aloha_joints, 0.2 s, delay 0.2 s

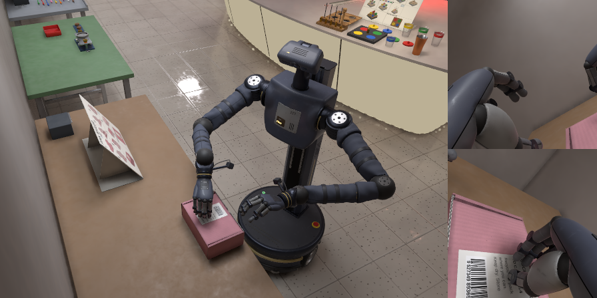R joints 67 15 -58 75 54 -54 8, 687 34 900, 20 18 -96, 72 64 27, 11, tips 17 32 125, 21 58 125, 4 59 125, -12 59 122, -28 61 109. L joints 68 62 -83 113 -35 -33 112, 642 191 975, 80 -29 -53, -50 18 -85, 63, tips 15 -8 125, 23 -85 125, 6 -86 125, -10 -40 66, -21 -39 60. Torso joints 596. Base. Camera 1398 707 2045, -59 -50 -64, -66 75 3
[1.186, 1.082, -1.443, 1.967, -0.614, -0.577, 1.947, 0.65, 0.015, -0.008, 0.125, 0.023, -0.085, 0.125, 0.006, -0.086, 0.125, -0.010, -0.040, 0.066, -0.021, -0.039, 0.060, 1.168, 0.263, -1.012, 1.301, 0.942, -0.945, 0.138, 0.12, 0.017, 0.032, 0.125, 0.021, 0.058, 0.125, 0.004, 0.059, 0.125, -0.012, 0.059, 0.122, -0.028, 0.061, 0.109, 0.596, 0.000, 0.000, 0.000]

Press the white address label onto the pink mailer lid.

[1.184, 1.075, -1.443, 1.958, -0.617, -0.576, 1.949, 0.65, 0.015, -0.008, 0.125, 0.023, -0.085, 0.125, 0.006, -0.086, 0.125, -0.010, -0.040, 0.066, -0.021, -0.039, 0.060, 1.137, 0.271, -1.019, 1.329, 0.913, -0.932, 0.161, 0.09, 0.016, 0.035, 0.125, 0.021, 0.059, 0.125, 0.004, 0.059, 0.125, -0.012, 0.059, 0.122, -0.028, 0.061, 0.109, 0.597, 0.000, 0.000, 0.000]
